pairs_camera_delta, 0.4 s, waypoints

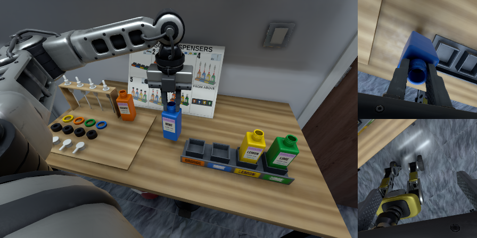R 331 16 21, 0 74 67, 80 40 -45, 110. L -22 -37 464, -1 74 67, 100 7 -7, 25. Base. Head 37 42. Camera 469, 0 -74 -67

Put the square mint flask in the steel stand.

R: position x=+0 y=+0 z=+0 | L: position x=+134 y=+30 z=-30 rotation rx=+0.0 ry=-3.6 rz=-3.1 grip=-10 | base forward=+0 left=+0 turn_left=+0.0 | head pan=-0.1 tilt=-0.1
